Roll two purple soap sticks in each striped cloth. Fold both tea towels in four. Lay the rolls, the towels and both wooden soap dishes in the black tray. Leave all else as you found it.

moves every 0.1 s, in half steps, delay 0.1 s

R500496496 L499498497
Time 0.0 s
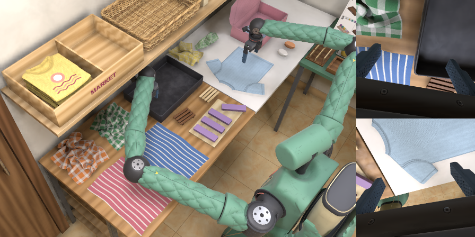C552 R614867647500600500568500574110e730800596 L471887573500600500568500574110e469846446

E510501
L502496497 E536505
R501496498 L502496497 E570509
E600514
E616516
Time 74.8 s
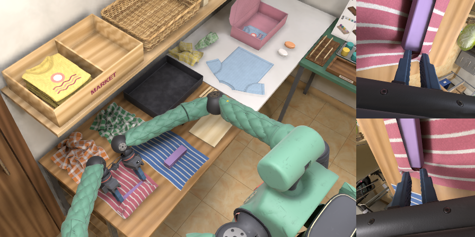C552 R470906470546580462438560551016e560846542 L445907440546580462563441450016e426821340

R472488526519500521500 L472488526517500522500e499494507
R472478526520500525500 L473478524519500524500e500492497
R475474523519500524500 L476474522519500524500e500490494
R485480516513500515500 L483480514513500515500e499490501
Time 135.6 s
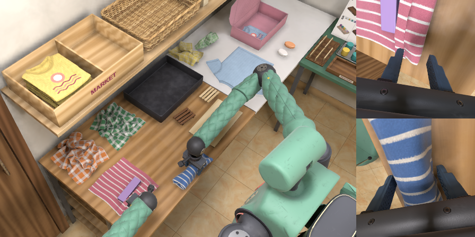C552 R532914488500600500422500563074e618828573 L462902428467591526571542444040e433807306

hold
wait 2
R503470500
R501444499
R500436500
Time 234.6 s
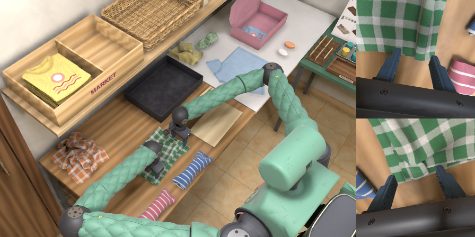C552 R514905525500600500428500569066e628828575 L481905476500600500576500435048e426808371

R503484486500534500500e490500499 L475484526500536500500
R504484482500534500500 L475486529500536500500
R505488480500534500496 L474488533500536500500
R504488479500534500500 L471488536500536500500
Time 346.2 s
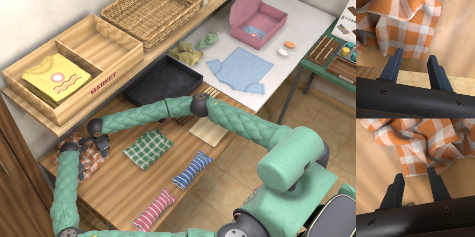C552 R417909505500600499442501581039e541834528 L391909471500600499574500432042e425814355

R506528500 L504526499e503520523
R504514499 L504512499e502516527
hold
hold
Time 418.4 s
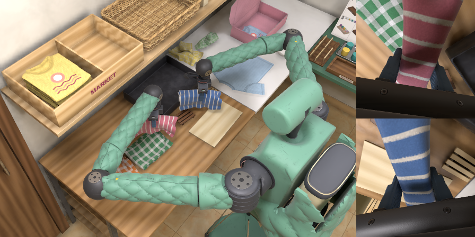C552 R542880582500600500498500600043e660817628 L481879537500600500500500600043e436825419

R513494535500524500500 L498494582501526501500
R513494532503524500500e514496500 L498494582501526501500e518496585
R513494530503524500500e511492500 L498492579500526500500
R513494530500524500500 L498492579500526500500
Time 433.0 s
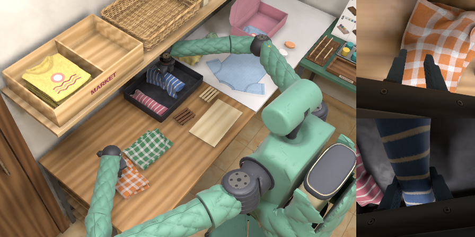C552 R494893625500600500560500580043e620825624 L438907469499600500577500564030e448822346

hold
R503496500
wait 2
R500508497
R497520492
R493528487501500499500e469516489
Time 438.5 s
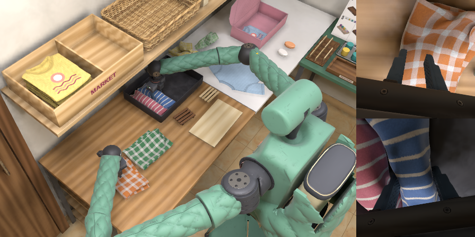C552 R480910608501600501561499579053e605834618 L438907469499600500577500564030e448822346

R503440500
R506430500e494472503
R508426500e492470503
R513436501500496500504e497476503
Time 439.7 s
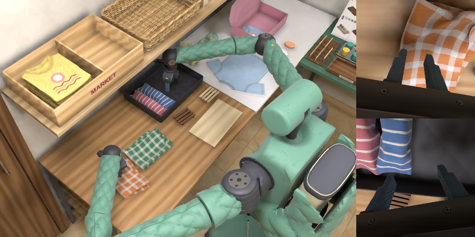C552 R502889608500600501526499596070e625823625 L438907469499600500577500564030e448822346

R606494497499464499500
R607496496500464500504
R602496496500466500500
R596496496499466499500
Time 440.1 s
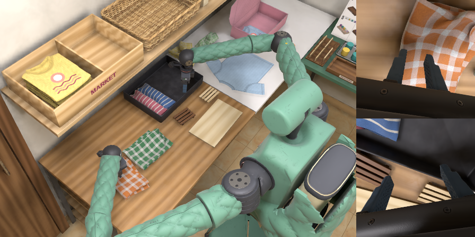C552 R524889607499600500501500600079e646821628 L438907469499600500577500564030e448822346

R588496493499466499500
R582498493499466499506e562492496
R581500492500464500500e564490495
R578500492500464500500
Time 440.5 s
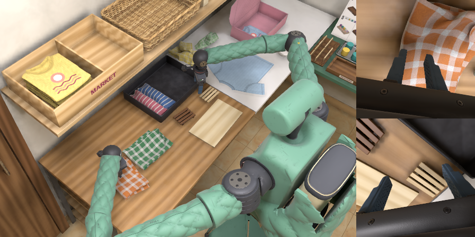C552 R541889606500600500477500597085e664820627 L438907469499600500577500564030e448822346

R579502490499464499500
R578502489499466499505
R576504488500466500500
R576506488500466500500
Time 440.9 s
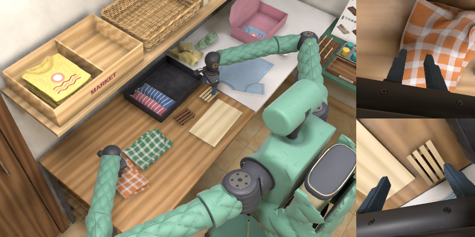C552 R557889604500600500453500588090e679818625 L438907469499600500577500564030e448822346

R576506488500464500500
R575506486500466500505
R575508483500466500500e558490481
R568508485499468499500
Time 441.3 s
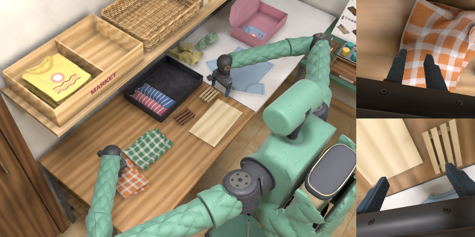C552 R572891601500600500432500574095e694817621 L438907469499600500577500564030e448822346

R544504490499478499500
hold
hold
hold
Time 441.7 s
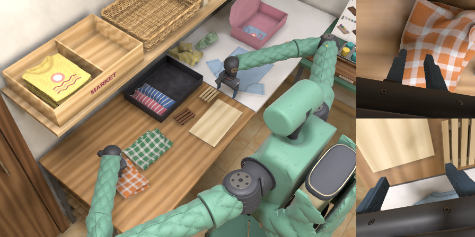C552 R580892600500600500423501564095e703816618 L438907469499600500577501564030e448822346

L501508499
L503516497
L504520499
L504522499
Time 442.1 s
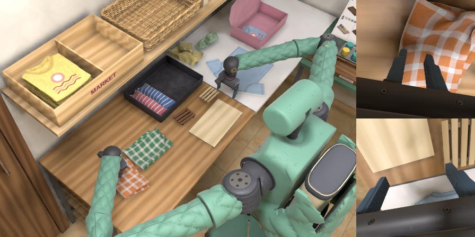C552 R580892600500600499424501565095e703816618 L438910469499600500577501564030e448823347

L501522499499500499500
L501520499
L501512499
hold
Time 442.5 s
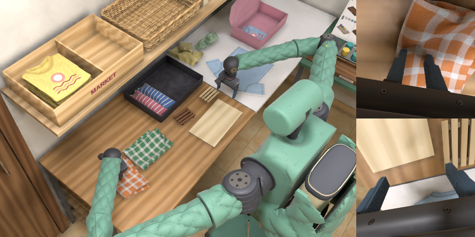C552 R579892600500600499424501565095e703816618 L438914469500600499577500564030e447825348

L501498499
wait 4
L500498497
hold
hold
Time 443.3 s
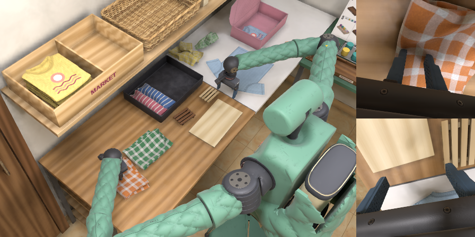C552 R579892600500600499424501565095e703816618 L438915469500600499577500564030e447825348

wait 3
L503500500
hold
L501500499
L500500497
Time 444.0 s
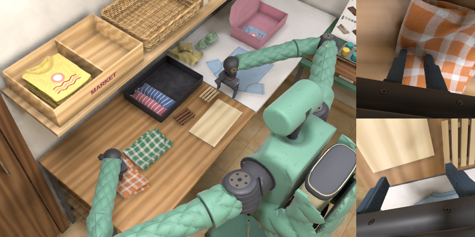C552 R579892600500600499424501565095e703816618 L438915469500600499577500564030e447825348

L501502499
L499500496
L496500490503500500500
L488498483
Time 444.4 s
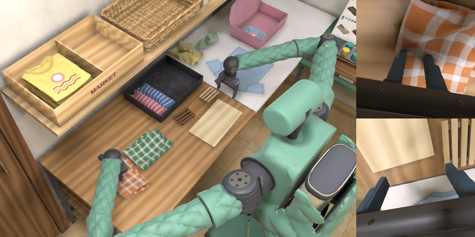C552 R579892600500600499424501565095e703816618 L438916469500600499577500564030e447825348

L484500479500496500500
L478500476500494500500
L476500473500494500500
L474500469500494500500
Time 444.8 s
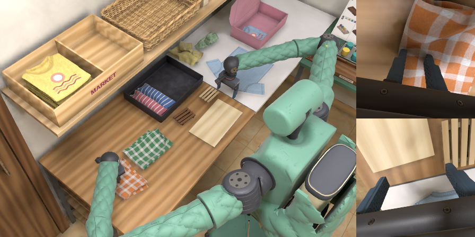C552 R580892600500600499424501565095e703816618 L435916465500600500576500565030e449824345

L473500468500494500500
L471500466500494500500
L468500464500494500500
L467500462500494500500
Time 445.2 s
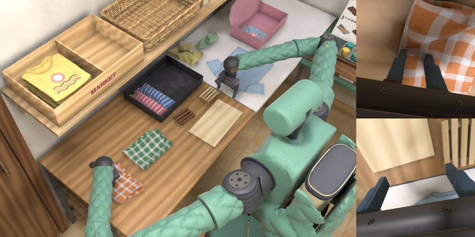C552 R580892600500600499424501565095e703816618 L429916459500600500573499568030e451823340

L468500461500494500500
L467500459499494501500
L470500462499494501500
L468500464500494500500
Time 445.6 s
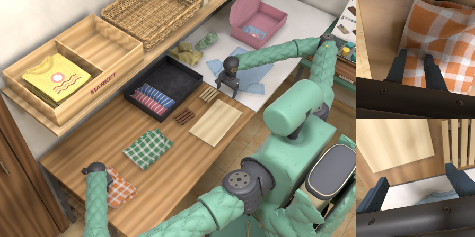C552 R579892600500600499424501565095e702816618 L422916452500600500570500571030e454822335

L468500464500494500500
L471500466500494500500
L473500468500494500500
L476500471500494500500
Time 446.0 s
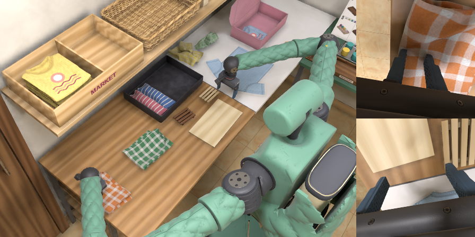C552 R579892600500600499424501565095e702816618 L416916445500600500567499574030e456820331

L478500473500494500500
L483500478
L486500480499498501500
L490500487
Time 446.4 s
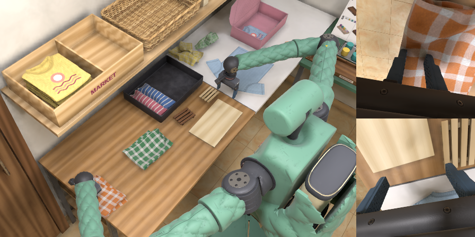C552 R579892600500600499424501565095e702816618 L411916440501600501564499577030e457819329

hold
hold
hold
L501484499
L500474497501500499504
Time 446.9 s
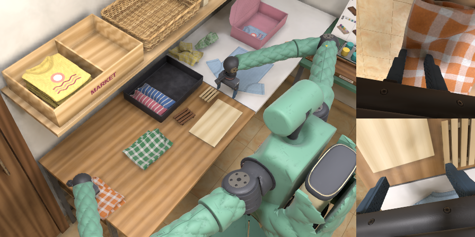C552 R579892600500600499424501565095e702816618 L410916438500600500564500577030e458819328

L499474496507498496500
L498482493514498491512
L493488485521498484500
L487492479525500480507
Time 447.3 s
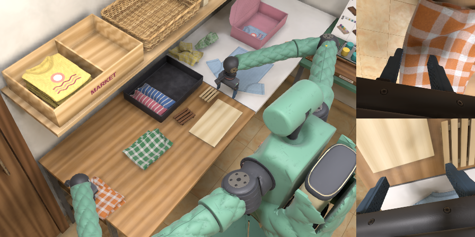C552 R579892600501600499424501565095e702816618 L409913437503600505563494577042e459818326

L481494473528498477500
L480492472528498477506
L484492476528498477500
L488492483527500478500
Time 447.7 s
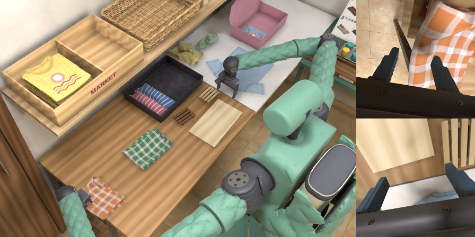C552 R579892600500600499424501565095e702816618 L405912432518596523560471575055e463816321

L494492489527500478500
L498494493527500478500
L501498496528498477500
L500498497529500478506
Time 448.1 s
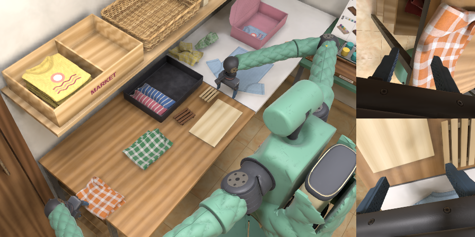C552 R579892600501600499424501565095e702816618 L403911430533585541553448567055e464816320

L499500496529500478500
L500500497528500480500
L501502499527500478500
L501504499528500477500
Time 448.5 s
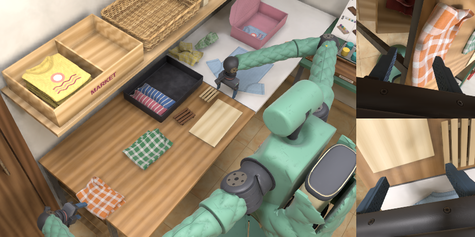C552 R579892600501600499424501565095e702816618 L403911429545570556543428554061e463819321

L501506499528500477500
L500506497527498478505e482530530
L500508497527500478500
L501508499528500480500
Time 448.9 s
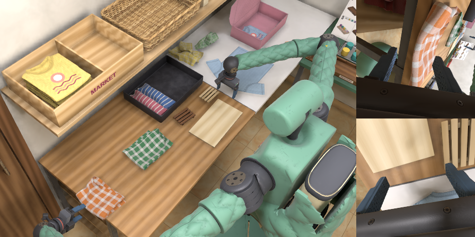C552 R579892600501600499424501565095e703816618 L402913428554549568530413539064e461824324

L504508501522500483500e490548527
L503504503515500487500e499552518
L503502500511500491500e506556511
L503502500511500491500e509558511
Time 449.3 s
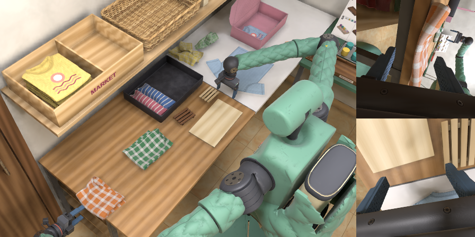C552 R579892600501600499424501565095e703816618 L402915429559531574519405525066e460831328

L503504500513500490504e509564514
L503508500515500487500e509578520
L503512500521500484500e517592522
L504508499515500487500e517576520
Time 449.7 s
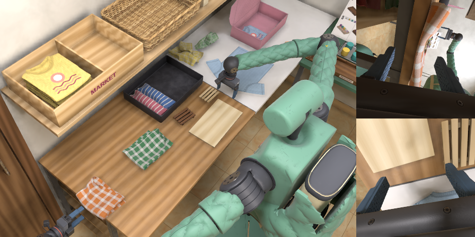C552 R579892600500600499424501565095e703816618 L402917429561520577512402516070e463843329

Le507542515
hold
L501494501501500501500
hold
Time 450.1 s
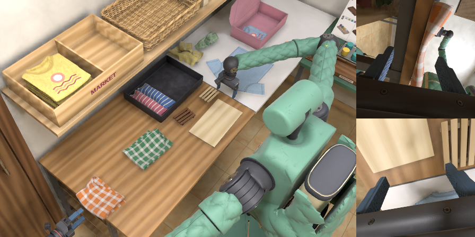C552 R579892600501600499424501565095e703816618 L402918428562511578506401509070e465851330

hold
hold
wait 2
L504496501
L506494503
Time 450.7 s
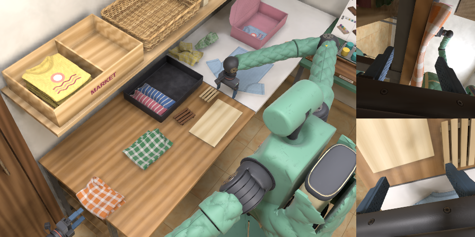C552 R579892600501600499424501565095e702816618 L402918428562511578507401508070e465851330

hold
hold
hold
L514492514
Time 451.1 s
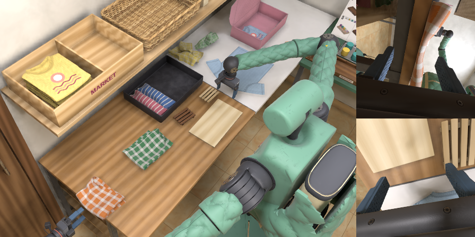C552 R579892600501600499424501565095e703816618 L403918429562511578507401508070e465851330

L526486528501500499492e510518498
L530482532e514528497
L529486531500500500486e516530498
L523484528e513528501
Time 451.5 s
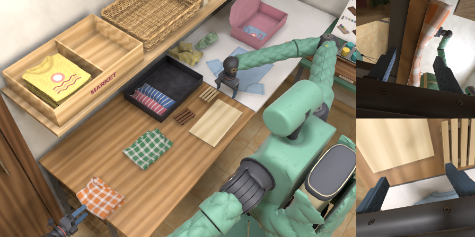C552 R579892600501600499424501565095e703816618 L406917433562510578506400508062e467853329

L520484522500500500489e513528501
L513480513e510522501
R503498500 L509476506500500500487e507514501
L504474501e504510501
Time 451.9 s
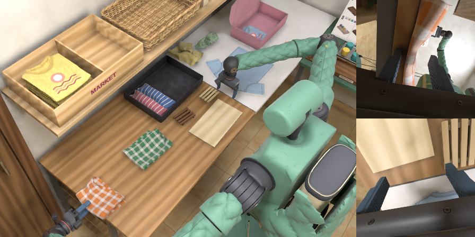C552 R579892600501600499424501565095e702816618 L410914438562510578506401508045e470856327

L507474504e504512501
L509482508e503516506
L513488513e506522508
L513496513e507528510
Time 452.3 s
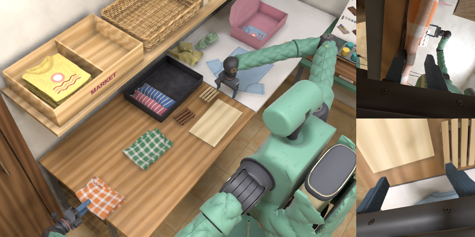C552 R579892600501600499424501565095e703816618 L410910439562511578506401508032e471856325

L511498511500500500488e506528511
L507498507e507528510
L504500501500500500478e509528511
L504504499e507532513
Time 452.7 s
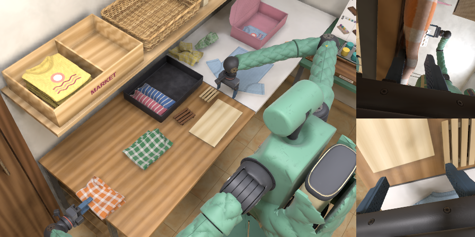C552 R579892600501600499424501565095e703816618 L412910441562511578506401508029e473860326

L501506499500500500494e507532515
L501512499500500500494e509536517
L501510499e506532517
L503506500e503524514
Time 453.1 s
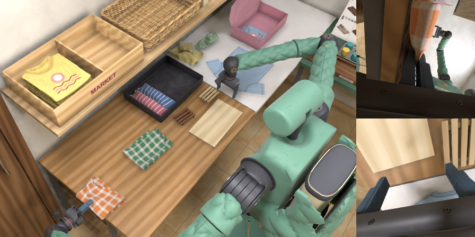C552 R579892600501600499424501565095e703816618 L412912441562510578506401508004e475865327

hold
hold
hold
L503496500499500501500
L503494500497500503500e503516508
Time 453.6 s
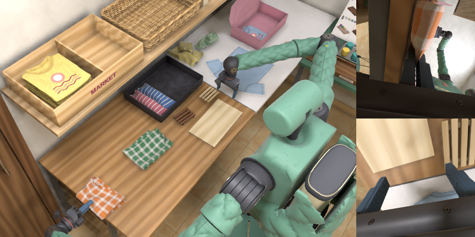C552 R579892600501600499424501565095e703816618 L412913441562510578506401508004e475867327

L504492501497500503500e506520508
L506490503496500504500e507518507
L506486503493500507500e499498501
L507484504489500511500
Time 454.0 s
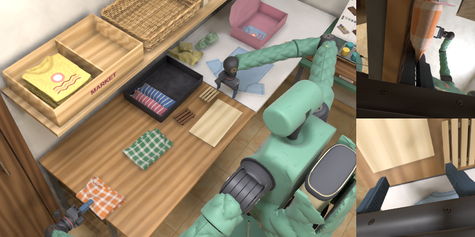C552 R579892600501600499424501565095e703816618 L412912441562514578509401511004e477869327

L509476506483500514500
L511466508480500517500
L511458511479500516500
L513456513479500516500
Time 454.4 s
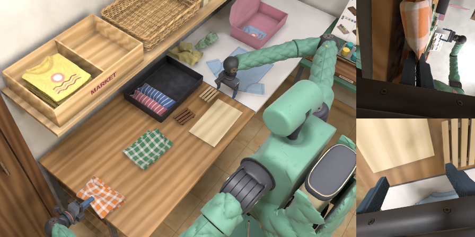C552 R579892600501600499424501565095e703816618 L414907442559529575519404522004e475861323

L514454514478500517500
L516454515475498520500
L519450518473498522500
L520448520473498522500
